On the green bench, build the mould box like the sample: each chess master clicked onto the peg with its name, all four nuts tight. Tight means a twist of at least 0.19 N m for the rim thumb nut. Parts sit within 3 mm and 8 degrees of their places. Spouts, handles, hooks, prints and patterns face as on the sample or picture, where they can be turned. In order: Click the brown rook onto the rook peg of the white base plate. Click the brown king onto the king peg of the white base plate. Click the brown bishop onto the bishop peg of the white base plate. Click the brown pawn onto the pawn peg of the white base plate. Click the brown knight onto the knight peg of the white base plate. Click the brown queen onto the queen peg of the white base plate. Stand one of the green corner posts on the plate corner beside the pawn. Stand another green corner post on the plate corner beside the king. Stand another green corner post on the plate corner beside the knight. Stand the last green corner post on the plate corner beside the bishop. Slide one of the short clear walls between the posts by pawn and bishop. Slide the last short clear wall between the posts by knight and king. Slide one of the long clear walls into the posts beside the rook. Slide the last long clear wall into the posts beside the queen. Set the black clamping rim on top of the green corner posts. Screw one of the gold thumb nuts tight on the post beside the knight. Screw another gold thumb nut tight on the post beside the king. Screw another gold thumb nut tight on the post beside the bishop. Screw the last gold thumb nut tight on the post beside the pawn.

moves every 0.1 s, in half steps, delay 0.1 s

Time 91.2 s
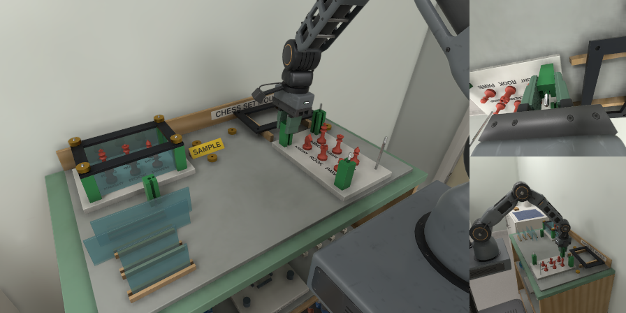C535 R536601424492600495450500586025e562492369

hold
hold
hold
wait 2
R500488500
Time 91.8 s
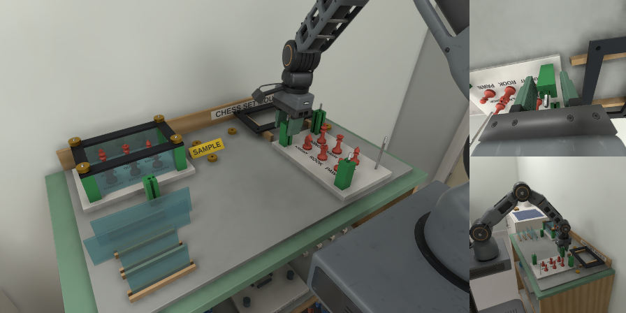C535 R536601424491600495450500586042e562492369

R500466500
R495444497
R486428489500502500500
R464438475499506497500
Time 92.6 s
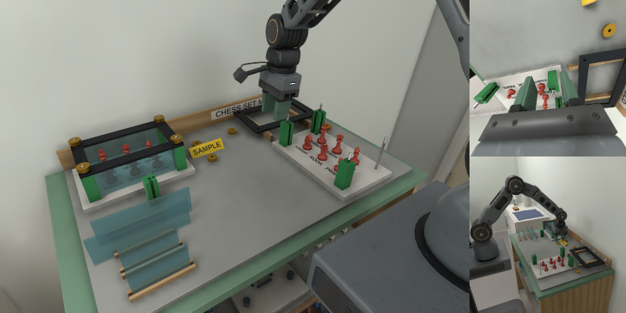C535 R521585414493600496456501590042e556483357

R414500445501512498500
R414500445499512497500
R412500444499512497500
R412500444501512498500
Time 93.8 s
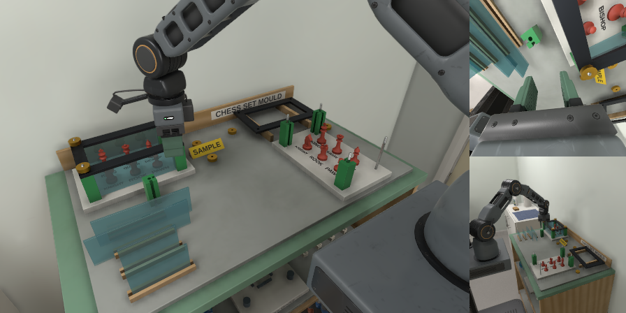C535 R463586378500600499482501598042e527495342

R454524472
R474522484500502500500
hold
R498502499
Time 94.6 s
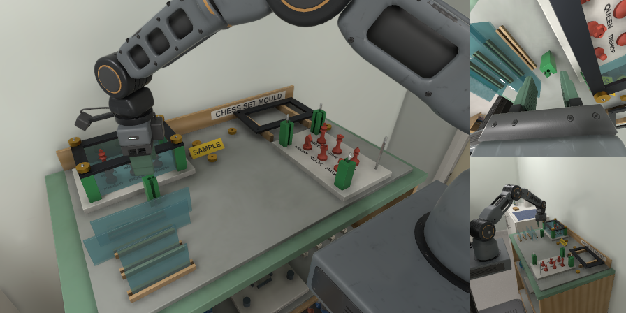C535 R454591373500600500483500599042e522501340

R503510502500474500500
R503516502502466501500
R502518501502464501500
R500516500500466500500
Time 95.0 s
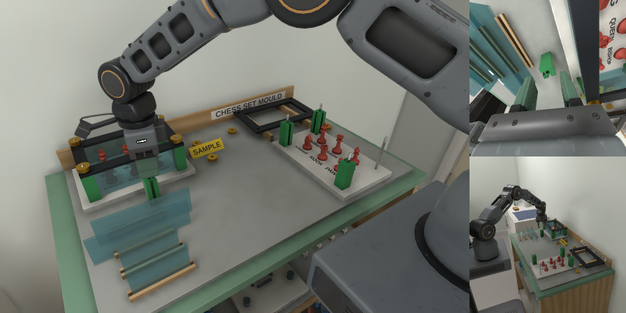C535 R455594373500600500461500592042e522502341

R500512500500472500500
R500510500500480500500
R500520500
R500534500499498502500
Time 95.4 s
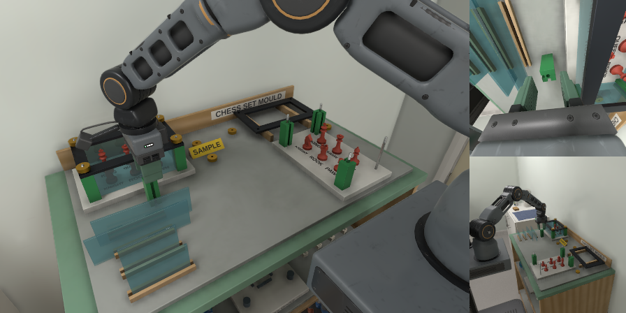C535 R455597373500600500447500585042e521504341

R500540500
R500536500500500500500
R500522500
hold
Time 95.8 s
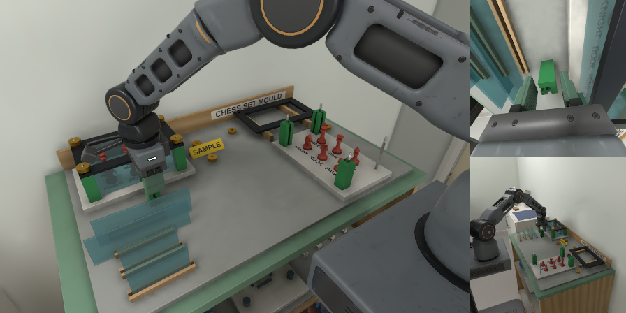C535 R455604373500600500447500585042e519507342

hold
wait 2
R500500500500500500460
R500500500500500500460
R500500500500500500460
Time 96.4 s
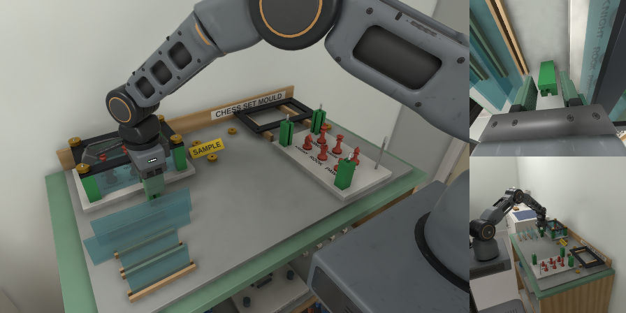C535 R455604373500600500447500585038e519508342

R500500500500500500462
hold
hold
R502488501500502500500
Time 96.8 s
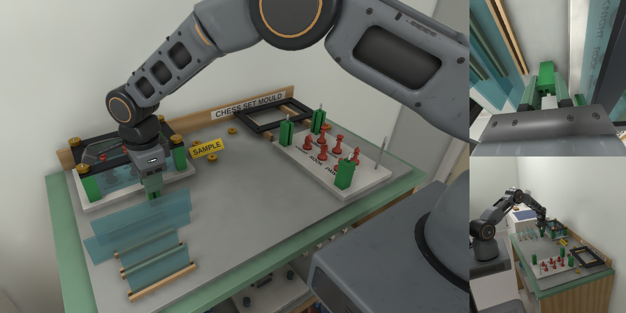C535 R455604373500600500447500585025e519508342

R504466500500508500500
R517444503500520500500
R538428507500534500500
R561426512500546500500
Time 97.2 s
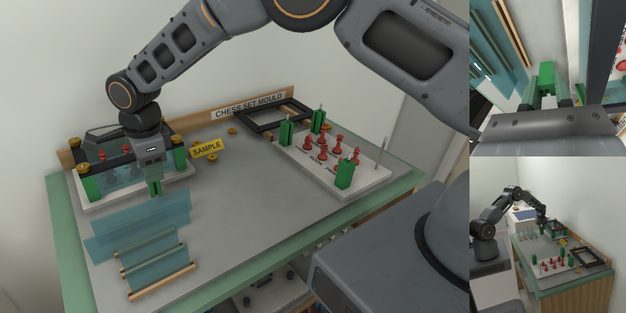C535 R459593374500600500460500592025e524499341

R579436513498556499500
R589450515498562499500
R596460516498564499500
R600468517499566497500
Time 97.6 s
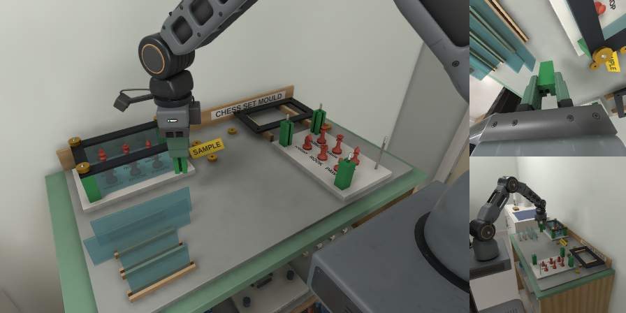C535 R477581377499600500504500600025e538483340

R602474518499566497500
R602478518500568500500
R603482519500568500500
R603484519498568499500
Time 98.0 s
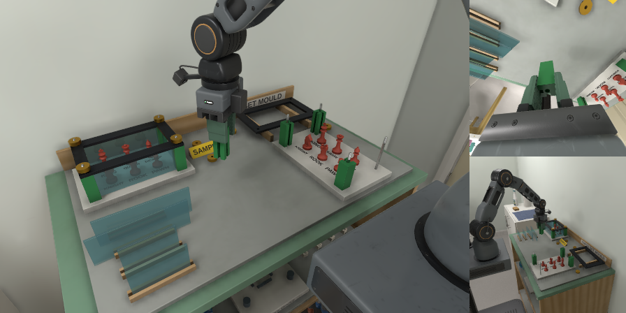C535 R499576380499600500553500585025e552474337

R603488519499568497500
R604490517499568497500
R604490517500570500500
R605492520500570500500
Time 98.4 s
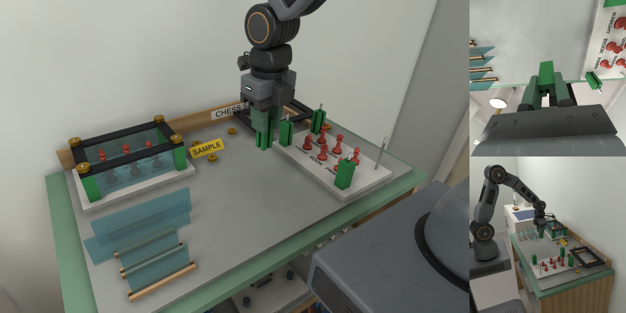C535 R522574384499600500588501547025e564468334

R605494520499568497500
R603494519499568497500
R603494519500570500500
R606496518500570500500
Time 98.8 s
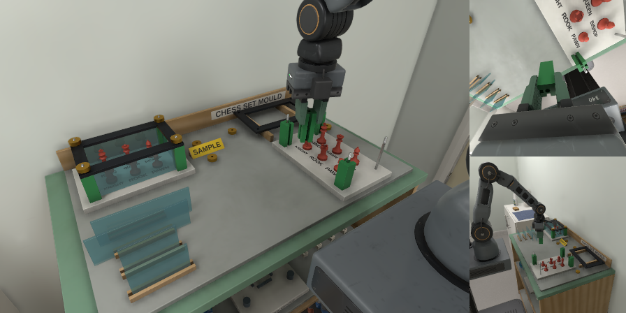C535 R545572388499600500600501497025e574465330

R606498518499568497500
R605500520499568497500
R605500520501568498500
R603498519500568500500
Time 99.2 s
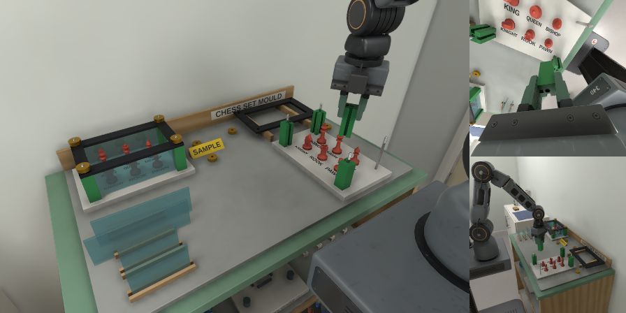C535 R568572391499600500585500448025e580464329

R602500518498568499500
R590500518499558497500
R569500514501544498500
R541500509501528498500
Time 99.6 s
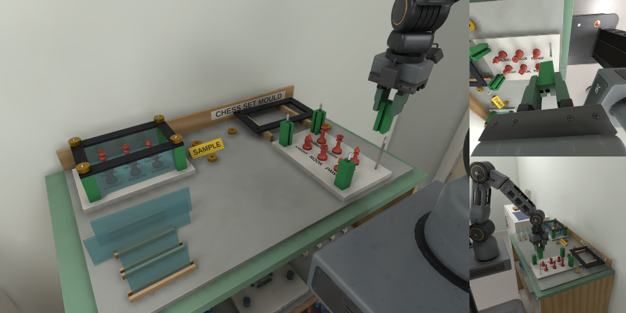C535 R586572394499600500556500417025e584465330

R518500504
hold
R500500500500500500500
hold
R497502501
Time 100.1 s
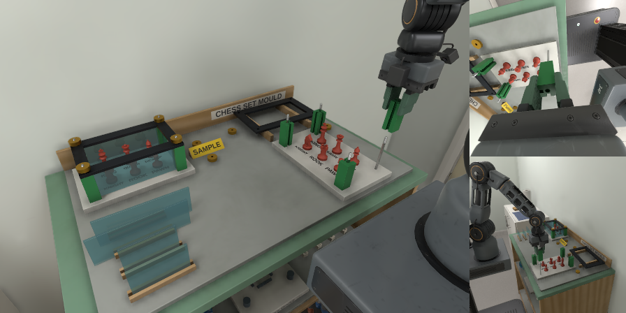C535 R589572394500600500551500414025e584465331

R497506498
R496510495
R494510494499500497500
R495510497
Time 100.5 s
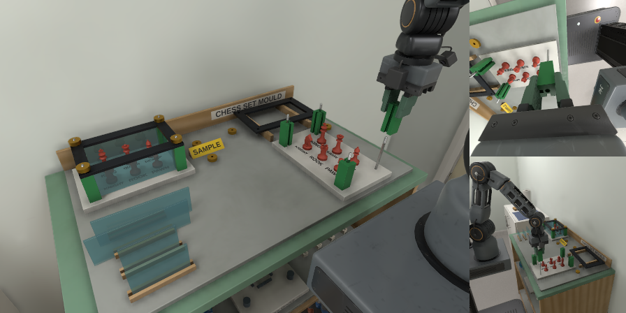C535 R588573394501600500551499414025e584465332

R497514498
R500518500
R500520500
R502520501
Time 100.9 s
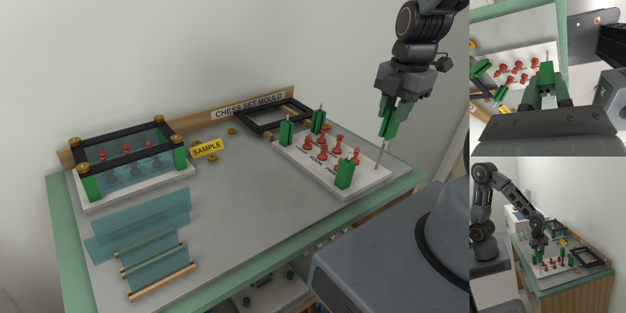C535 R587577393501600500551499414025e584466334

R502520501
R502516501
R497508501
R494502499
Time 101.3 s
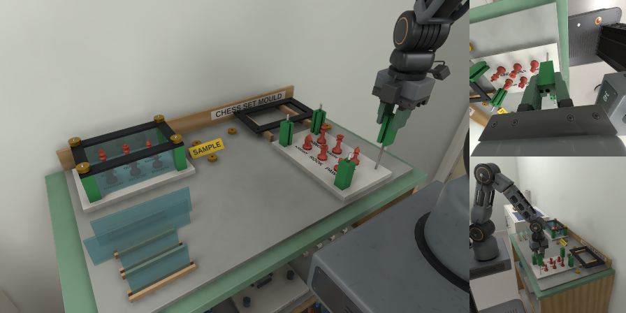C535 R587580394501600500551499414025e584467337

R498500496
hold
R503500499
R503502502
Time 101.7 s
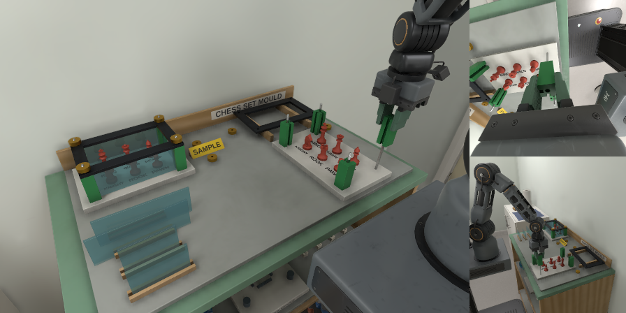C535 R587580393501600500551499414025e584467337

R502504501
R498506499
hold
hold
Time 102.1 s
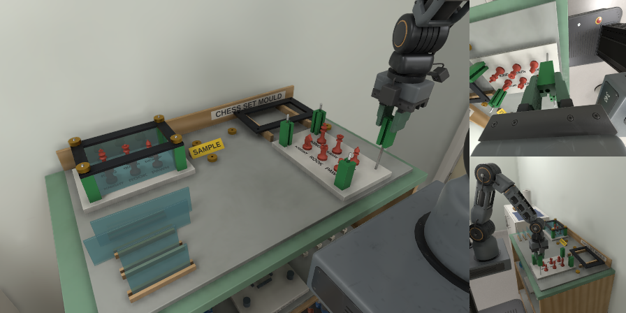C535 R587582393501600500551499414025e584467338

hold
R499516502
R499538502
R500556500
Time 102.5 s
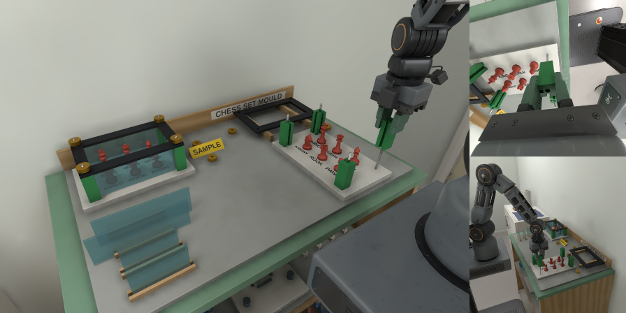C535 R587586394501600500551499414025e584468341

R500562500
R500554500
R500542500
R500528500
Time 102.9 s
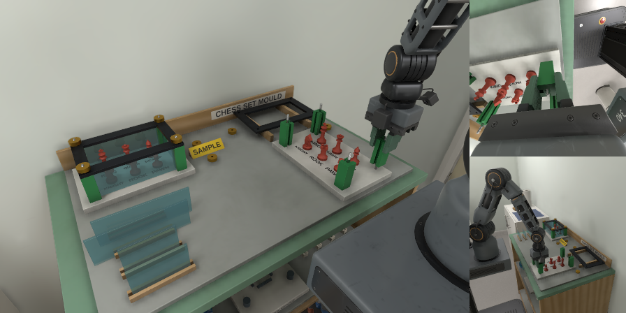C535 R587597393501600499551499414025e585473351

R500518500
R500508500
hold
hold
R500502500500500500510
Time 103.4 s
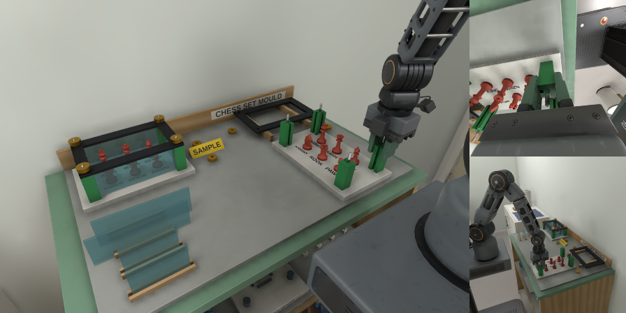C535 R587600393501600500551499414025e585474353

R500502500500500500508
hold
hold
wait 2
R500486500
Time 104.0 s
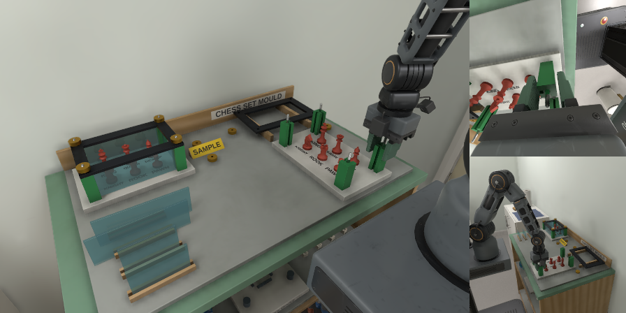C535 R587600393501600500551499414033e585475354

R500464500
R493442496
R480428487
R456438473
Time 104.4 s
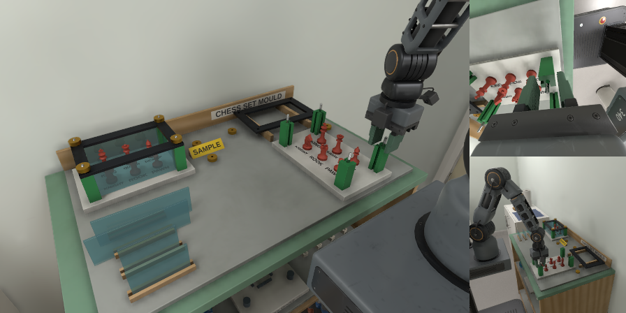C535 R586591393501600500551499414033e584469343

R428468456
R412492448
R407500445
R406500443
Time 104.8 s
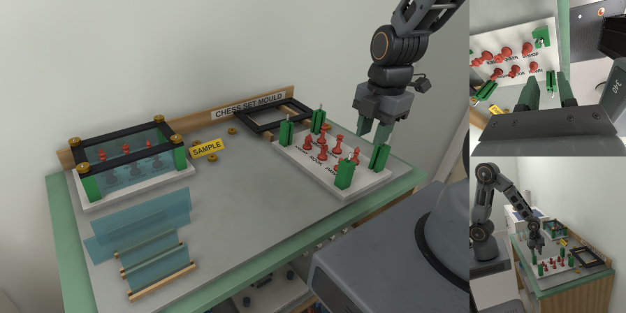C535 R570584384502600500551499414033e578465333

R406500443
R406502443
R406502443
R405500441498500503500
